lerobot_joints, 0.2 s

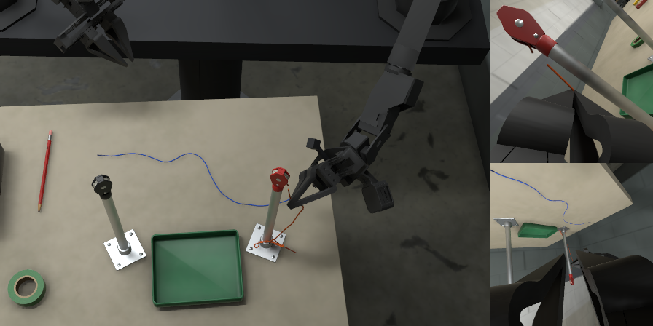R joints 51 -10 138 1 -10 -4, 327 -144 184, 56 68 -48, -79 61 -5, 14. L joints 24 32 95 148 42 -43, 618 147 208, 72 -70 1, -25 -27 -93, 0. Camera 1031 22 1178, -45 4 -89, 1 100 4
{"right_j1.pos": 50.8, "right_j2.pos": -10.0, "right_j3.pos": 138.1, "right_j4.pos": 1.1, "right_j5.pos": -9.7, "right_j6.pos": -4.4, "right_grip.pos": 21, "left_j1.pos": 23.7, "left_j2.pos": 31.8, "left_j3.pos": 94.6, "left_j4.pos": 148.2, "left_j5.pos": 41.9, "left_j6.pos": -43.5, "left_grip.pos": 0}

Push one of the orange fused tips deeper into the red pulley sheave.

{"right_j1.pos": 50.8, "right_j2.pos": -10.0, "right_j3.pos": 138.1, "right_j4.pos": 1.1, "right_j5.pos": -9.7, "right_j6.pos": -4.4, "right_grip.pos": 21, "left_j1.pos": 23.7, "left_j2.pos": 31.9, "left_j3.pos": 94.6, "left_j4.pos": 148.2, "left_j5.pos": 41.9, "left_j6.pos": -43.5, "left_grip.pos": 0}
